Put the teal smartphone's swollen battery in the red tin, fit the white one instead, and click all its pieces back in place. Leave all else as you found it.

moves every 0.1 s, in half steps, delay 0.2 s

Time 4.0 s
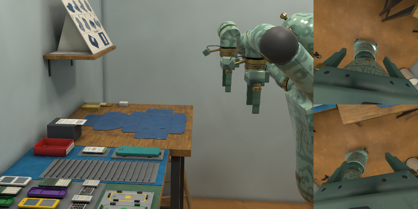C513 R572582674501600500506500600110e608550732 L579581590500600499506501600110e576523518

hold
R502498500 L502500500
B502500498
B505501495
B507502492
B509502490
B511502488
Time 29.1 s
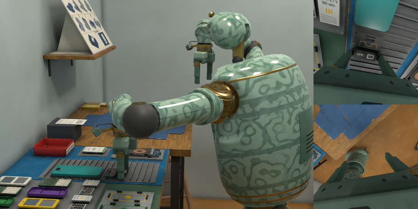C513 R554582715501600500552500585110e612550749 L476635584500600500510500600077e492570514

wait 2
L500496500
L500488504
L504482518
L510480535
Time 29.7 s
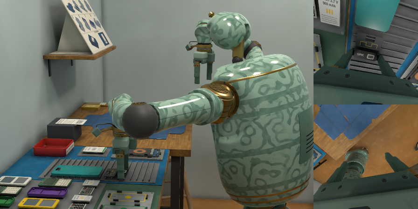C513 R554582715501600500552500585110e612551749 L476634584501600500510500600076e492570514

L515482559
L519484580500500500488
L522488592e438458593
L525490596
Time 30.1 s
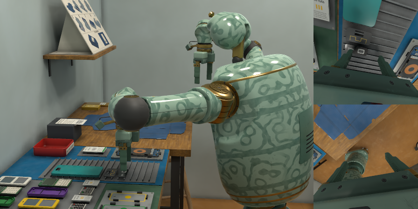C513 R554582715501600500552500585110e612550749 L478630593500600500510500600076e486567520

L523492596
L522496594
L522500594
L522502590
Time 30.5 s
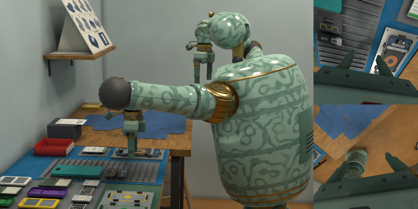C513 R554582715501600500552499585110e612550749 L482629614500600499510501600064e474559541

L518506574
L514510553
L507510527
L501506510
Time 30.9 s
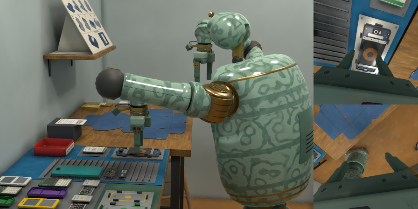C513 R554582715501600500552500585110e612550749 L487630631500600499510501600064e469556562

L500502502502500500500
hold
hold
L502508498
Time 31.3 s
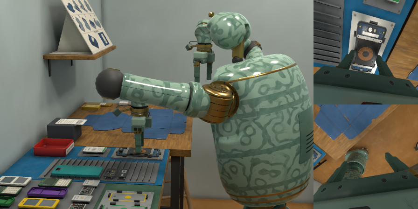C513 R554582715501600500552500585110e612550749 L487631633500600500510500600064e468556567

L502516498
L500512500
L500504500
hold
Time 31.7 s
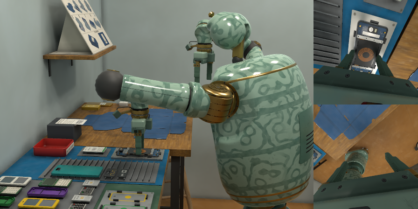C513 R554582715501600500552500585110e612551749 L487633633500600500510500600064e468558566

L500500498500500500487
hold
hold
hold
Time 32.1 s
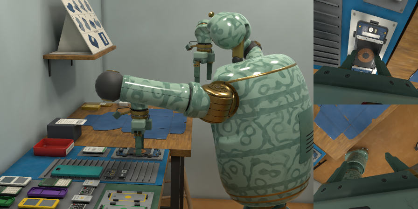C513 R554582715501600500552500585110e612551749 L487633633500600500510500600055e468558567

L500500500500500500493
L500500500500500500504
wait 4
L500494500
L500490500
L502486500
L502480500
L502474500
L498480498
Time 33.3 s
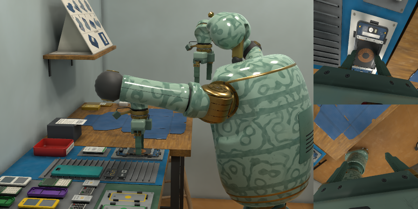C513 R553582715501600500552500585110e612551749 L487633633501600500510500600055e468558567

L483486492
L464488484
L441492474
L422496466
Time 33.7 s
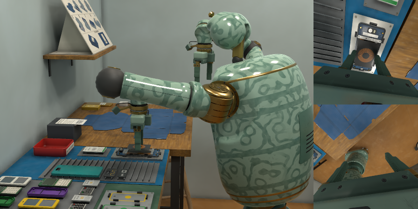C513 R554582715501600500552500585110e612551749 L486629633500600500510500600055e469555565

L411500461
L409502460
L409504462
L409504462
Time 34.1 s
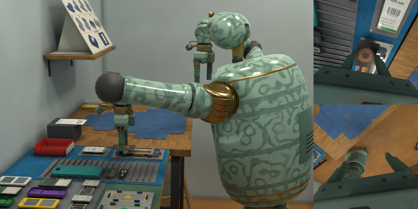C513 R554582715501600500552500585110e612551749 L470628626501600500510500600055e470558555

L407506462
L407508460
L409510460
L413512463
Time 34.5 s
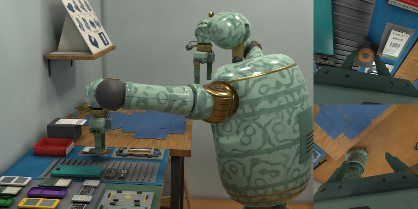C513 R554582715501600500552500585110e612551749 L450629618501600500510500600055e470562550

L426514470
L443516476
L466514488
L483510494
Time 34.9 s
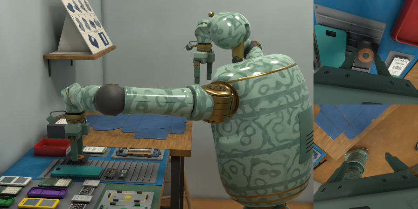C513 R554582715501600500552500585110e612551749 L432632610501600500510500600055e470565550

L494508499
L500506500500500502510
L502504500500500502508
hold
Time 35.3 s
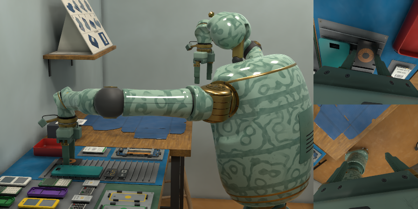C513 R554582715501600500552500585110e612551749 L427634608501600500510500600055e469567552

hold
hold
hold
L502494500
L504486502500502498500
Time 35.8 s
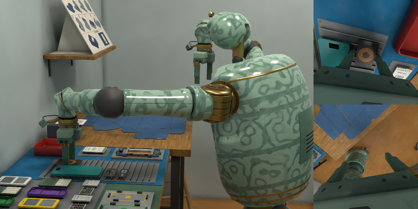C513 R554582715501600500552500585110e612551749 L427635608500600500510500600063e469567551

L511482505498512496500
L523484512496526496500
L540486520493542495500
L553486526489554491460
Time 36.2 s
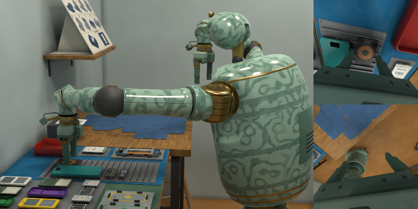C513 R554582715501600500552500585110e612551749 L428632609501600499516501599063e469566552

L560486530489558489460
L562488531489558491460
L564492531489558491481
L564492531489558489500
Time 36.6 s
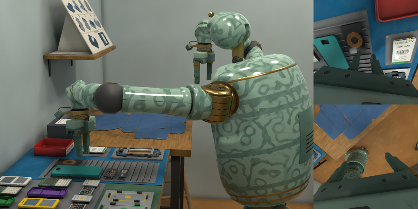C513 R554582715501600500552500585110e612551749 L439629615505599490553506584022e469565555

L560494532487558489500
L560494532487560491500
L562496531489560491500
L562496529489558489500
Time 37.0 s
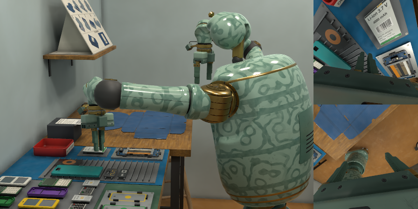C513 R554582715501600500552500585110e612550749 L453628622505598479585507553010e468564563

L560498530489558489500
L558500532489556491500
L556504530491544493500
L549506527493530495500
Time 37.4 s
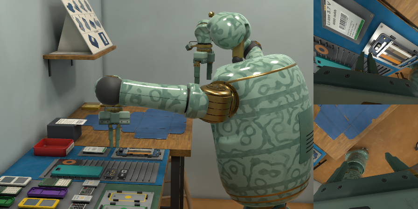C513 R554582715501600500552500585110e612550749 L465628629500595469599503511010e467563573

L536508518498516496500
L523510512500506498500
L513508507
L504504502500500500500
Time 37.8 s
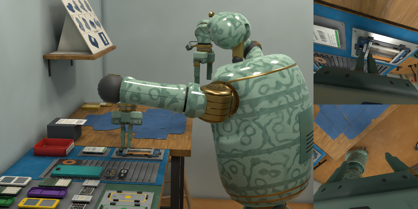C513 R554582715501600500552500585110e612550749 L475629634497594466600500491010e468563582

hold
hold
hold
hold
hold
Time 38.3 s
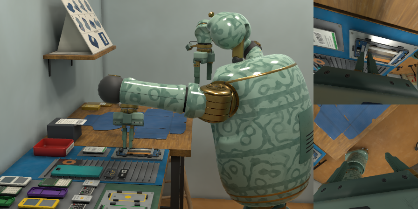C513 R554582715501600500552500585110e612551749 L475630634497594466600500490010e468564583

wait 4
L500500500
L500502498
L500506498
L500510500
L500508500
L500504500
hold
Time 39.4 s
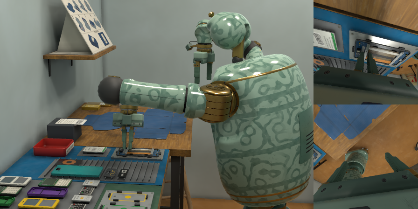C513 R554582715501600500552500585110e612551749 L475632634497594466600500490010e468565583

hold
L502500500500500500489
hold
hold
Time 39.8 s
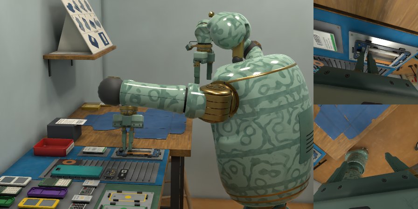C513 R554582715501600500552500585110e612551749 L475632634497594466600500490009e468565583

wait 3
L502496500
L502492500
L502486500
L502480500
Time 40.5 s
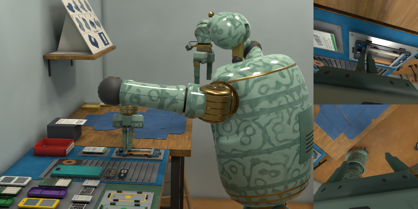C513 R553582715501600500552500585110e612551749 L475632634497594466600500490007e468565583

L502480500
L498484496500498500500
L489484487500490500500
L477488474500480500500
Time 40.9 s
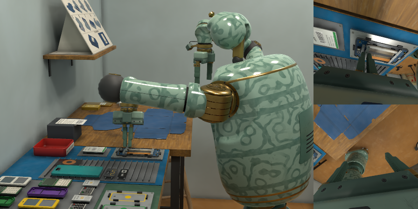C513 R554582715501600500552500585110e612550749 L475629634497594466600500490007e468563583

L461494458500474500500
L446500444500472500500
L439504436500472500500
L436508435498472502500
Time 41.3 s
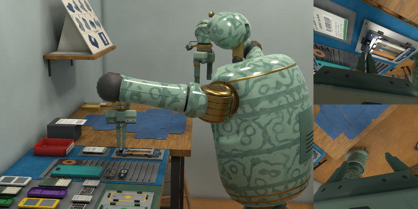C513 R554582715501600500552500585110e612551749 L469627627502594466600500506007e468561577

L437512437498472502500
L441516438500472500500
L450518447500476500500
L463518460500480502500
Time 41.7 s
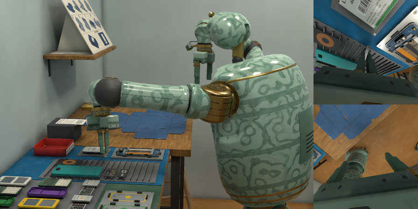C513 R554582715501600500552500585110e612551749 L455629614510594467596500527007e467563565

L479516478500488502500
L491512491500494500500
L498508498
L500506500500500500510
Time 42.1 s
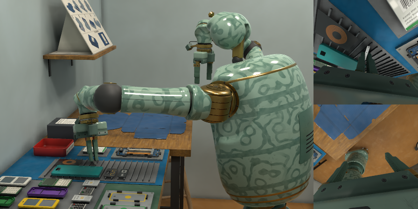C513 R554582715501600500552500585110e612551749 L448633607513594468592500539007e468566559

L502504500500500500506
hold
hold
hold
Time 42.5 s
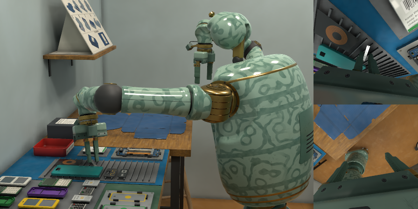C513 R554582715501600500552500585110e612550749 L448634607514594468592500539013e468566559

hold
L502496500
L504488500500502500500
L517482506500508500500
L536480516500516500500
L562482531500522500500
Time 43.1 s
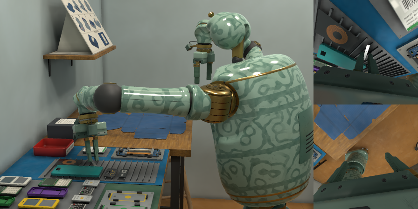C513 R553582715501600500552500585110e612551749 L448632607513594468592500538013e468566559

L583484543500524500500
L596486548500524500500
L600490547500522500500
L600494547500522500500
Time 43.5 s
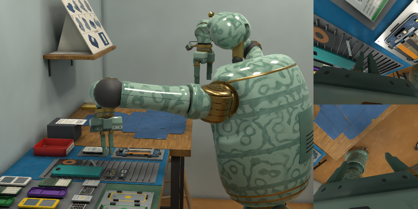C513 R554582715501600500552500585110e612551749 L462629614508594467597500523013e468563561

L598496550500524498500
L598498550500524498500
L594502546500522498500e506498574
L577506538502520498500e507508562
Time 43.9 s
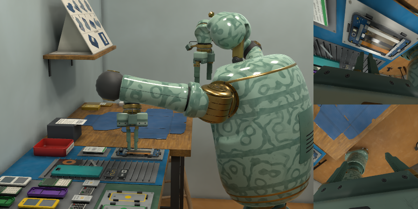C513 R554582715501600500552500585110e612550749 L483628624501594465600500505013e468559573

L555510526502518498500e505514546
L532510515
L513508507500504500500
hold
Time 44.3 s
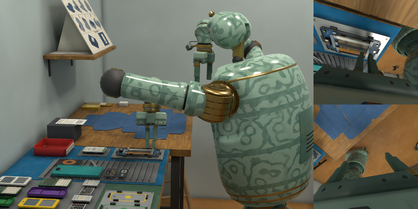C513 R554582715501600500552500585110e612550749 L498629631497594466600500491013e469559586

hold
hold
L502508500
L502514500
L500510498
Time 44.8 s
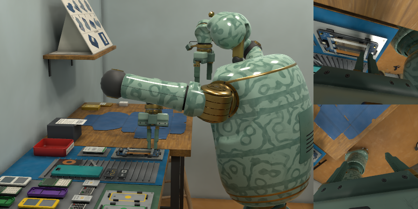C513 R554582715501600500552500585110e612550749 L499630632497594466600500490013e469560588

hold
hold
L502500500500500500487
hold
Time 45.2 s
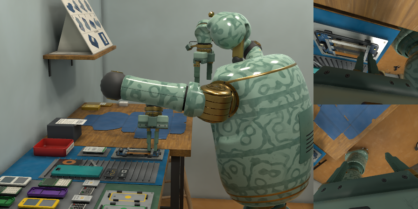C513 R554582715501600500552500585110e612550749 L498632632497594466600500490013e469562588

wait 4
L500496500
L500492500
L500486500
L500482500
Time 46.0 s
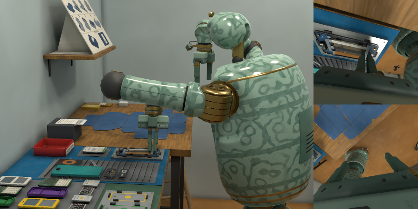C513 R554582715501600500552500585110e612550749 L499632632497594466600500490007e469562588

L502482498
L500482496
L487486491500492500500
L472490481500484500500
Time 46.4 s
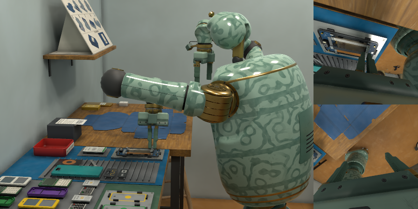C513 R554582715501600500552500585110e612550749 L499629632497594466600500490007e470559588

L452494467500478500500
L435498457500476500500
L426500452500476500500
L426504450500478500500
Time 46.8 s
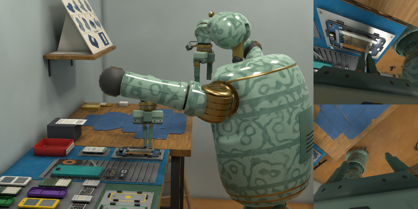C513 R554582715501600500552500585110e612550749 L493627628500594466600500501007e469558581

L426506450500478500500
L424508452498476502500
L424512452498476502500
L428514454500478502500
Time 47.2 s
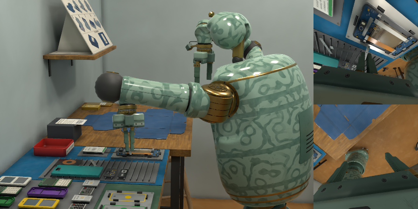C513 R554582715501600500552500585110e612550749 L477628617507594467598499518007e468559565

L441516460500480502500
L454518469500484500500
L474514483500490500500
L489512493
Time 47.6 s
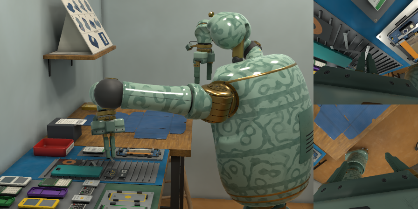C513 R554582715501600500552500585110e612550749 L461631608512594468594500535007e469562556

L498508498500498502500
L500504500500500502510
L500504500500500500506
hold
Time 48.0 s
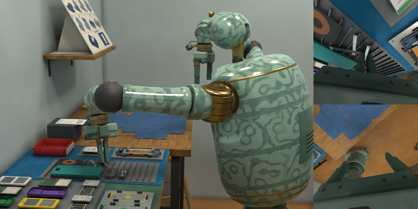C513 R554582715501600500552500585110e612550749 L458634605514594469592500539007e469564555

hold
hold
hold
L502496500
L504488502502502500500
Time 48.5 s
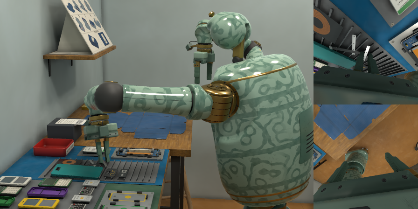C513 R554582715501600500552500585110e612550749 L458634605513594468592500539013e469564555

L511482509508510501500e503502488
L520482520514520502540
L536484536516526502540
L552484549518528502540
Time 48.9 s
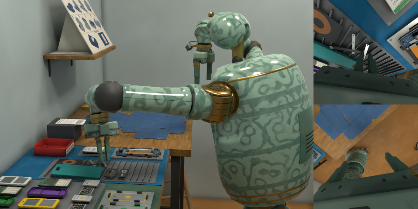C513 R554582715501600500552500585110e612550749 L458632606512595470593499536013e469564554

L560488556521528504540
L563490558521528504540
L563494558520528502500
L561498558520528502500
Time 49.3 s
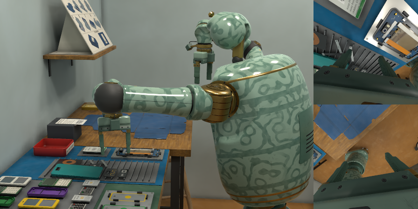C513 R554582715501600500552500585110e612550749 L468629616505598482599498517092e469565554

L558502552518524502500
L551504547514520502500
L538508534510514501500
L526512521
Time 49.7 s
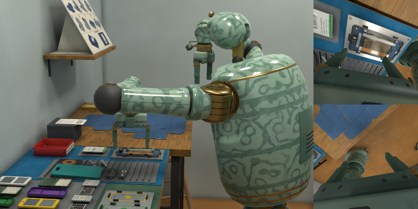C513 R554582715501600500552500585110e612550749 L481628628501600495600499497104e468567560

L511510509
L504506502
hold
hold
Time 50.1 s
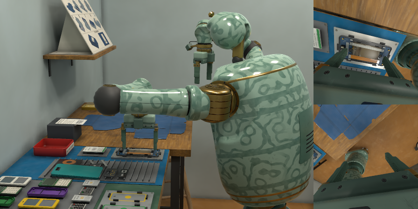C513 R554582715501600500552500585110e612550749 L487631633500600500600500490104e467568564

hold
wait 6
L485496488500488500460
L467492475500474500460
L445492460502468500460
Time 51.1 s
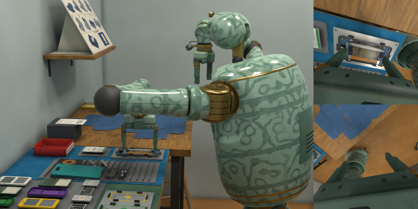C513 R554582715501600500552500585110e612550749 L487631633500600500600500490104e467569564

L430494447500466500463
L421498440500466500500
L421500440500466500500
L425502444500468500500
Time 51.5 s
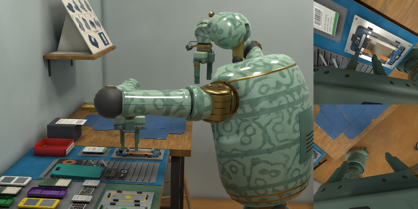C513 R554582715501600500552500585110e612550749 L476630625500600500599500512028e469568554

L434504449498474502500
L449506461498484502500
L465506476
L483504488500498500500
